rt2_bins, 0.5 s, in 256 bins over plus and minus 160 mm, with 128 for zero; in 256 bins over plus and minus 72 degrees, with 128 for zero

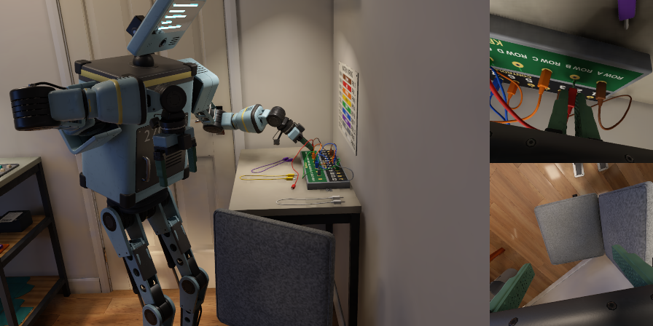R 377 -264 247, 0 0 -100, 1 100 0, 110. L 367 628 69, 62 35 -70, -49 87 1, 11. Base. Camera 1125 -1091 637, -51 80 -32, 85 52 -6

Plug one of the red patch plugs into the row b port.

0 128 128 128 128 128 128 0 128 128 118 128 128 128 255 128 128 128
